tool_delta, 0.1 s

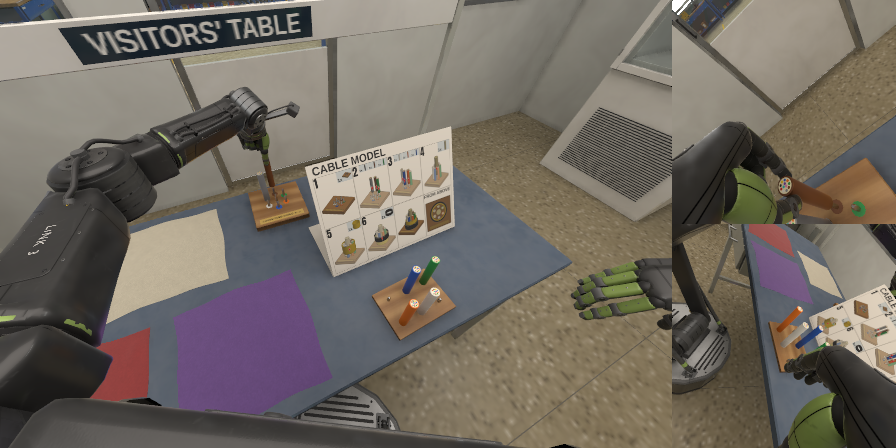R 471 404 140, 0 100 0, -98 0 18, 96, tips 15 -12 123, 21 106 124, 4 106 125, -13 107 122, -28 104 102. L -214 438 624, -1 100 0, 37 0 -93, 6, tips 15 -31 124, 15 -60 125, 7 -45 62, -10 -42 56, -22 -42 51. Base. Head 5 50. Camera 1406, 0 77 64, 100 0 0

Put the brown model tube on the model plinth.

R500500500500500500500 L500501502500500500494t502484495i503516494m500500500r500500500l501501501 B500500500 E500500
